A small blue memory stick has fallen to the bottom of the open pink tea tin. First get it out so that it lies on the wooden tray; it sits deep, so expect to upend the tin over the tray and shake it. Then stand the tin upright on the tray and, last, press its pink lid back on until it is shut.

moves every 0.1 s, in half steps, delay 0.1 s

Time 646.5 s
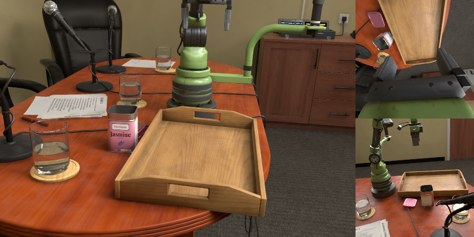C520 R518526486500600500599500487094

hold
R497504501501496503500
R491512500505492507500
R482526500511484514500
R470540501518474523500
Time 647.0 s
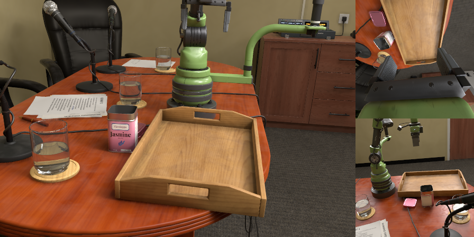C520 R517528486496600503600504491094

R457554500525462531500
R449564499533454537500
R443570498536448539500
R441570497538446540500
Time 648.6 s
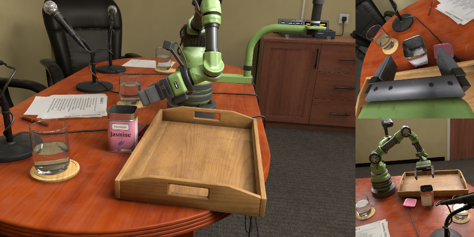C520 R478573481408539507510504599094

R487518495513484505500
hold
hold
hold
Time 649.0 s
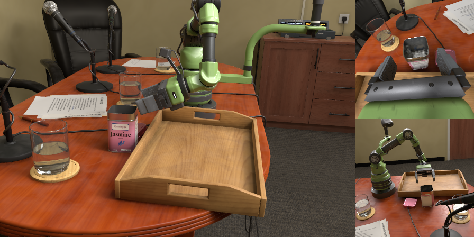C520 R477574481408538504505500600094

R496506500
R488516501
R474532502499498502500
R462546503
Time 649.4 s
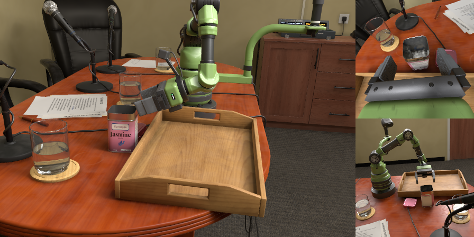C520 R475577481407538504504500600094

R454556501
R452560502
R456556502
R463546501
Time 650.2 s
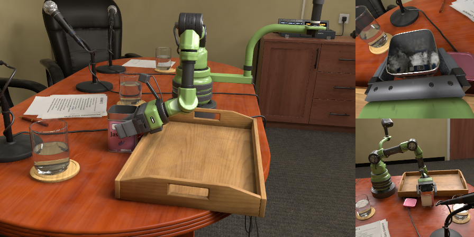C520 R463592481407537504504500600094

hold
R500500500500500500460
R500500500500500500460
R500500500500500500460
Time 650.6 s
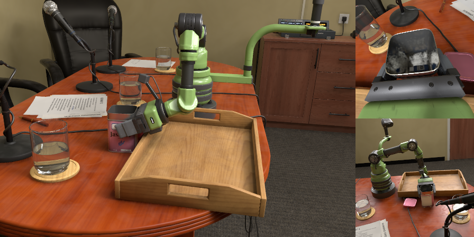C520 R463592481407537504504500600073

R500500500500500500490
R500500500500500500490
R500500500500500500490
hold
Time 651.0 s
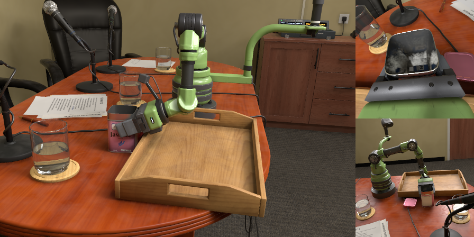C520 R463592481407537504504500600073

hold
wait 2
R498490499
R500476500
R500454500
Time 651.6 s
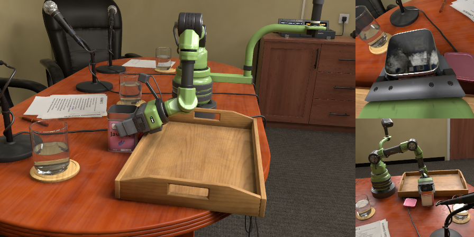C520 R463590481407537503504500600073

R503434499
R513420496495504502500
R528418494487510504500
R550430490476518508500
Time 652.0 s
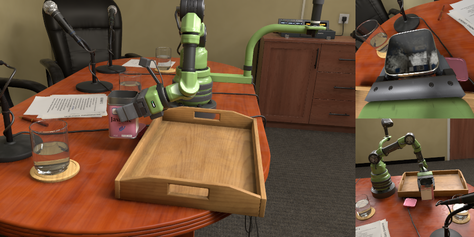C520 R465577481407537504506504600073

R570448486466524509500
R588468482458530512500
R598484480453534512500
R603496479451534513500
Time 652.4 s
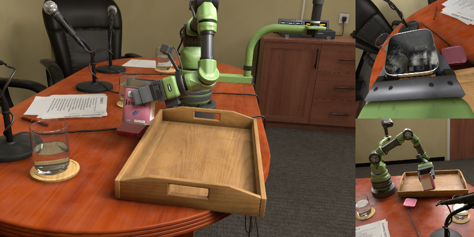C520 R482570477406532513524532592073

R600504480452534511500
R595510481454532510500
R590514483457530509500
R575516485462526508500
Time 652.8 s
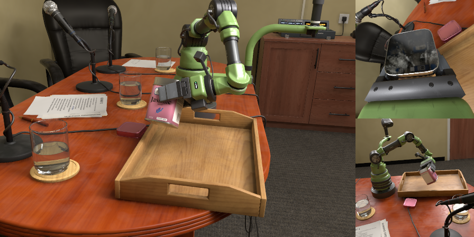C520 R497571474408532522536555575073

R560516488470522505500
R542512492480514503500
R527508496487510503500
R513504497
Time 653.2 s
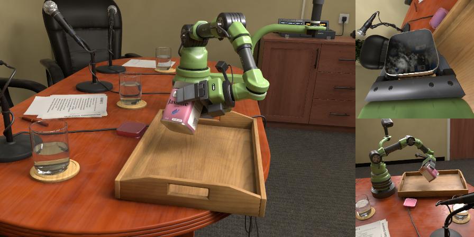C520 R506573473409533527542566562073

hold
R501500498
hold
hold
R500502500491502504500
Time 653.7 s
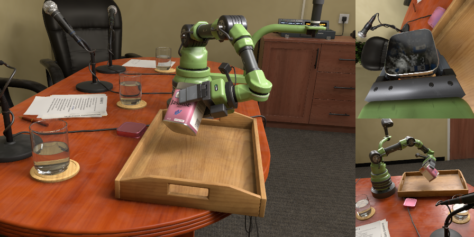C520 R507573472410533527543566561073

R500504500479506510500
R500508500461514518500
R500512500444520525500
R498516499425524531500
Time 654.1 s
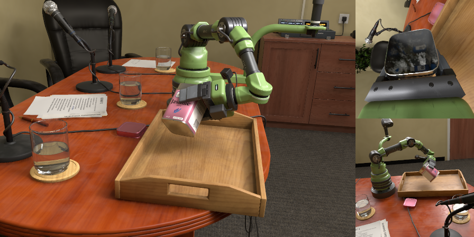C520 R507575472409530527539582542073

R498520499414526537500
R500520500406526539500
R500520500403526540500
R500514500403524540500
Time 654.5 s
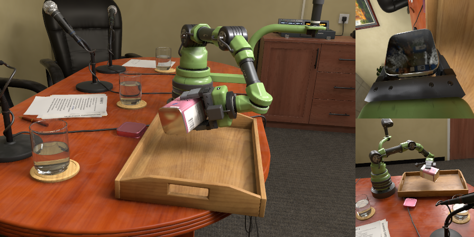C520 R507579472407523528517596477073

R500506500403522540500
R500496500404520543500
R500488500404518543500
R500484500403516545500
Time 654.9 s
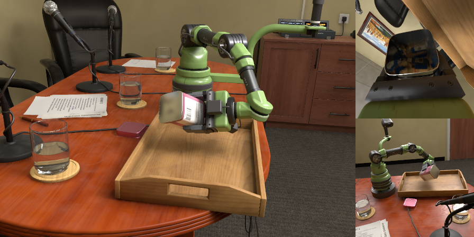C520 R507578472405516528492572431073

R499482502404514543500
R499482502412510540500
R500482500424508535500
R500486500442506526500
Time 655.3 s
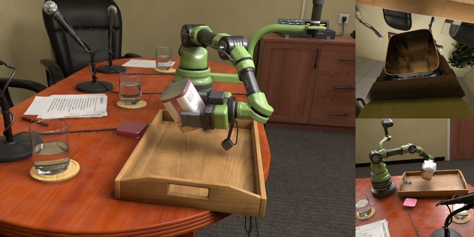C520 R507575473404508528474520406073

R500486500460504517500
R500468500479502510500
R500452500
R500482500
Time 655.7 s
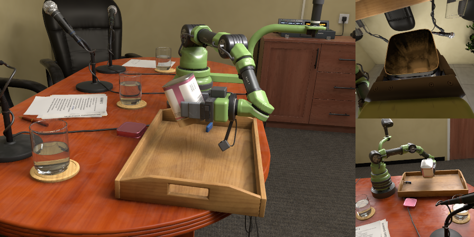C520 R507569472404505529471500404073

R499520502
R499510502
R500478500
R501490498
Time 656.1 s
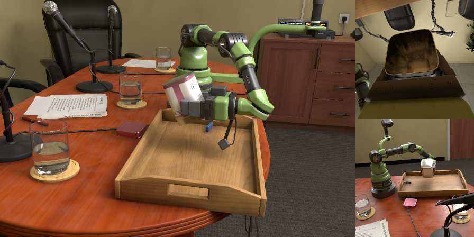C520 R507569473404505529471500404073

R500528500
R499540502
hold
hold
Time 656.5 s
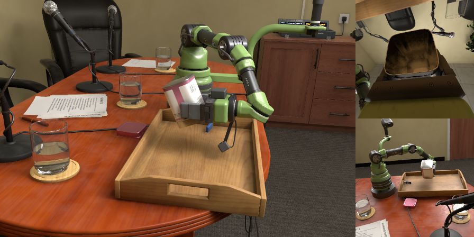C520 R506574473404505529471501404073

hold
hold
R501498498511498497500
R501498498525498490500
R503498499549496480500
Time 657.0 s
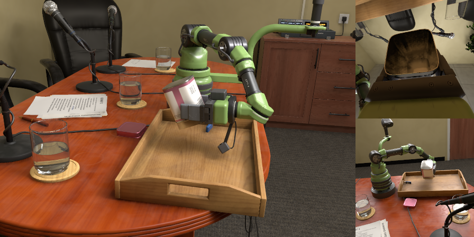C520 R507574473404505529472504404073

R503498499570494473500
R504498500584492467500
R505500498593490464500
R505500498596488462500
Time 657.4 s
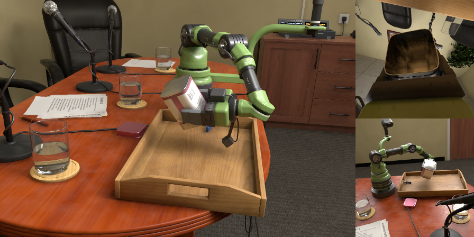C520 R507574472404509528480549415073

R505500498596486462500
R504502500596486462500
R504504500596484462500
R503506499596482462500
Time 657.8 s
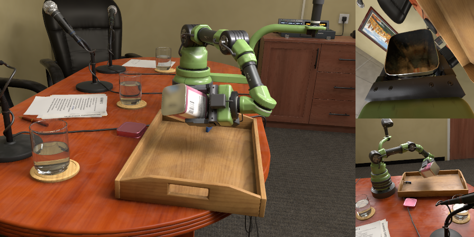C520 R508574472405515527503591459073

R504506497596480462500
R505508498596480462500
R505508498596478462500
R504510500594476461500
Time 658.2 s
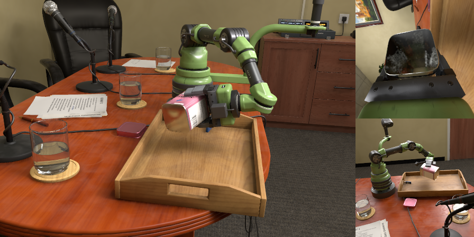C520 R509575472406522527528594519073

R504510500594474461500
R504512500593472463500
R505514498592472462500
R505516498590470461500
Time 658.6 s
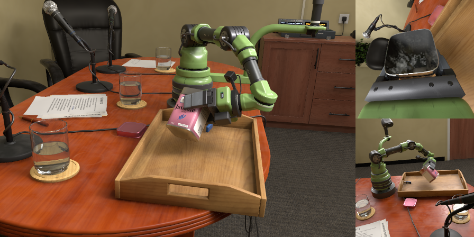C520 R510578472408529527539552576073

R505520498584472462500
R504530500569476470500
R503538499549482478500
R500542500527488487500
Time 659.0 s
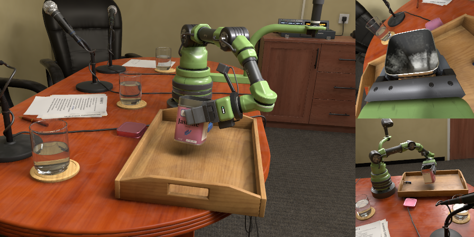C520 R511583472410535528531505595073

R500540500512494495500
R500530500
R501518498
hold
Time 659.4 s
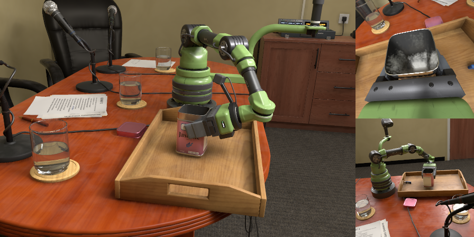C520 R511589472410535527529499596073

hold
hold
hold
R499502502500500500521
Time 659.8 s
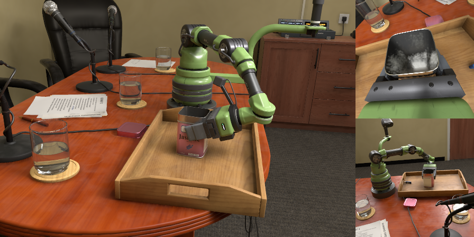C520 R511589471411536527528499596073

R499500502
hold
hold
hold
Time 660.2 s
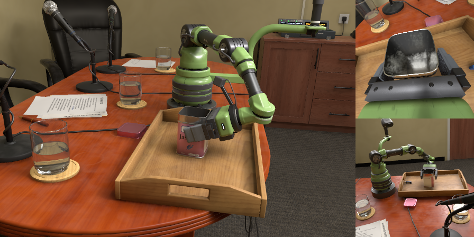C520 R511589472411536527528499596094

hold
hold
hold
hold
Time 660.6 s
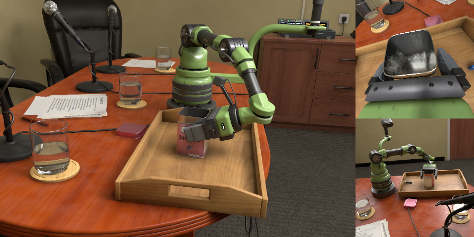C520 R511589472411536527528499596094

hold
hold
hold
hold
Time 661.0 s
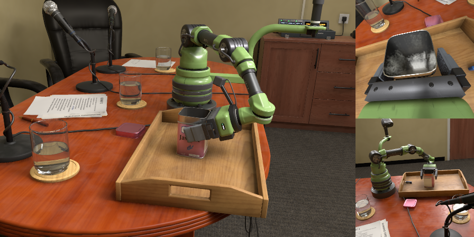C520 R511589472411536527528499596094

hold
hold
hold
hold
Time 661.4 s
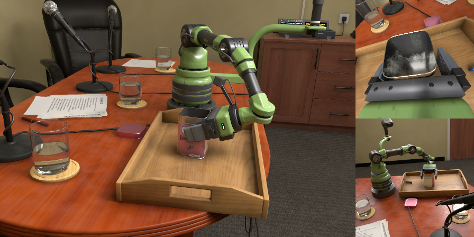C520 R511589472411536527528499596094

hold
hold
hold
hold
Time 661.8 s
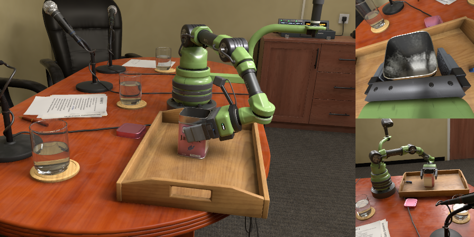C520 R511589472411536527528499596094

hold
hold
hold
hold
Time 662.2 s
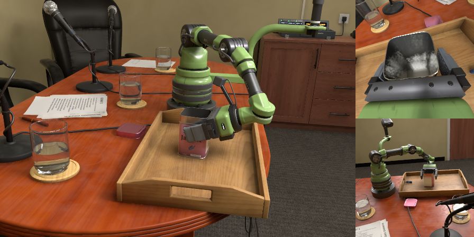C520 R511589472411536527528499596094

hold
R503490499
R505476498
R511454497
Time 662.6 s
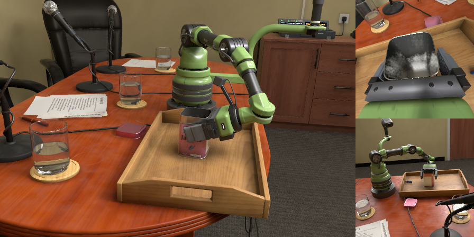C520 R511588472411536527528499596094

R514436494501500498500
R505422491502502492500
R488418492503504486500
R462430496505504473500
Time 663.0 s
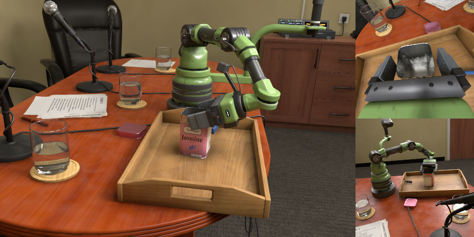C520 R512576470412538527529498596094

R438450502504504462500
R417476513504506448500
R409500525503508441500
R409522541502510436500
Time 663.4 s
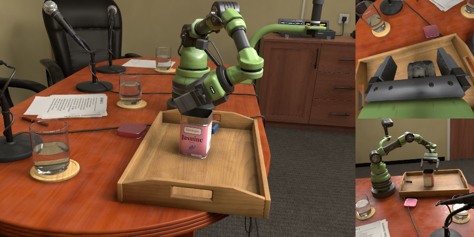C520 R501568471425559531530487595094

R417536556498510434500
R425548567494510434500
R433554574488510435500
R439558579483510442500
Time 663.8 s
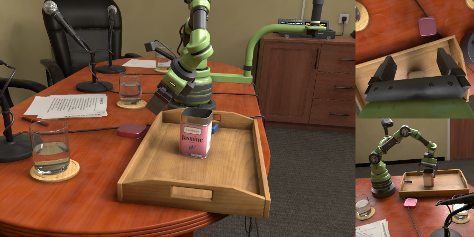C520 R484576483462586534527476593094

R445558582477510448500
R448554584473510457500
R448552584470510467500
R454544577471508478500
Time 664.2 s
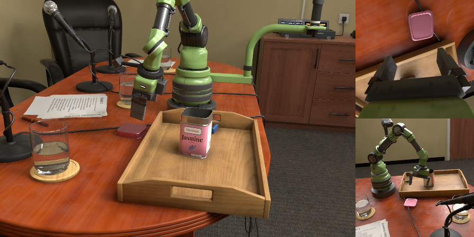C520 R474586498491598520527483595094

R459536567475506487500
R468524549480504494500
R479516532487502498500
R489508517
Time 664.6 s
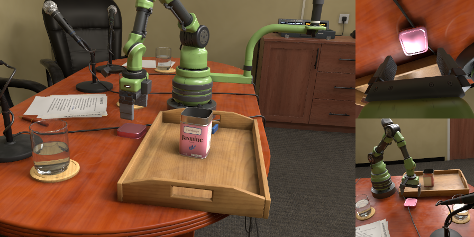C520 R468591507498600508530493595094

hold
hold
hold
R499512497498500499500
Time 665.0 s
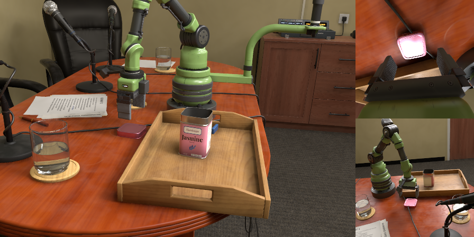C520 R467592509498600506530495595094

R499526497494498499500
R499546497492498498500
R499560497491496500500
R499564497
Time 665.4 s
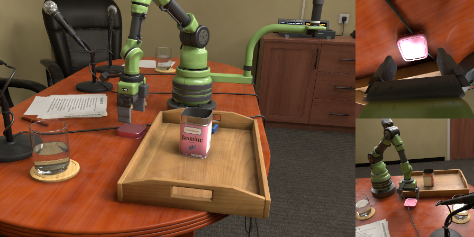C520 R467597508498600503529498596094

R499558497496498500500
R499542497
R500524500
R500510500
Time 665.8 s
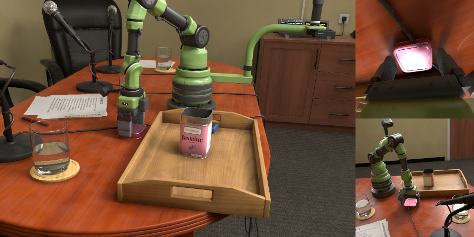C520 R467607508499600500528500596094

hold
hold
R500500500500500500460
R500500500500500500460
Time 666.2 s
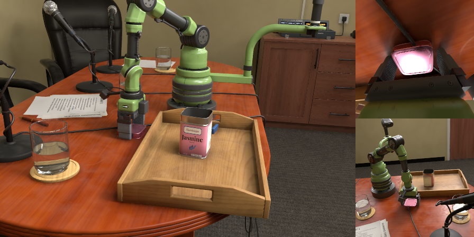C520 R467608508499600500528500596084

R500500500500500500460
R500500500500500500490
R500500500500500500490
R500500500500500500490
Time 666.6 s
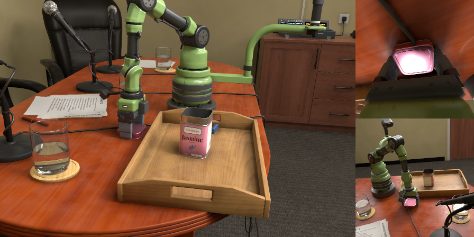C520 R467608508499600500528500596081

hold
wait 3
R500498500
R500496500
R500490500
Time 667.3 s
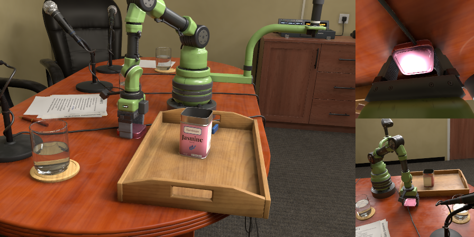C520 R467607508498600500528500596081

R500486500
R500484500
R500484500
R500476500
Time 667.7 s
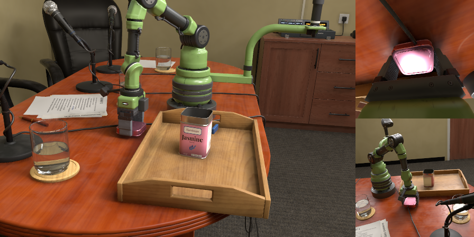C520 R467605508498600500528500596081

R500468500
R500452500
R500440500
R500444500
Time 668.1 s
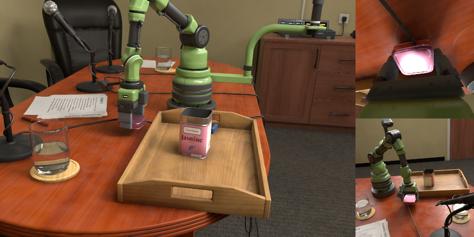C520 R467596508498600500528501596081

R500456500
R500476500
R500490500
hold
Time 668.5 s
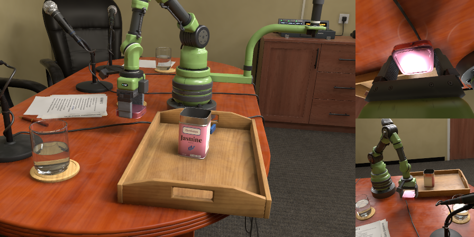C520 R467592508499600500528500596081

hold
hold
R505494494
R512484486
